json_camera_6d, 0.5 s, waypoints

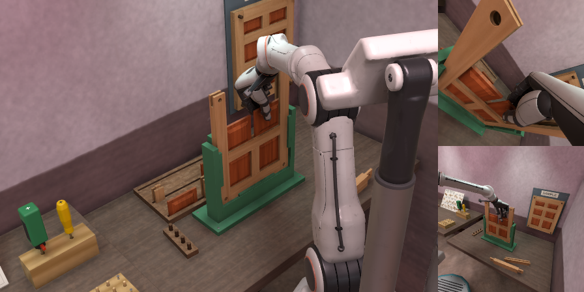R 131 -100 1624, 35 67 65, -64 -34 69, 10, tips 21 49 179, 31 81 179, 6 81 180, -14 57 94, -30 55 85. Base. Camera 1133, -5 -83 -55
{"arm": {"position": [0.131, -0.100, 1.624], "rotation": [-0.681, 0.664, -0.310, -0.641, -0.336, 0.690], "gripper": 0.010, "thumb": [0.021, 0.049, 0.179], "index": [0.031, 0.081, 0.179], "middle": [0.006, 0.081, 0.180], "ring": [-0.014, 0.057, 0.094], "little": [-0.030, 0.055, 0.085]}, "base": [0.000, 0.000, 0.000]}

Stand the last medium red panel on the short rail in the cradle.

{"arm": {"position": [0.132, -0.093, 1.628], "rotation": [-0.681, 0.663, -0.310, -0.641, -0.336, 0.690], "gripper": 0.011, "thumb": [0.021, 0.048, 0.179], "index": [0.031, 0.082, 0.179], "middle": [0.006, 0.082, 0.180], "ring": [-0.014, 0.057, 0.094], "little": [-0.030, 0.056, 0.085]}, "base": [0.000, 0.000, 0.000]}
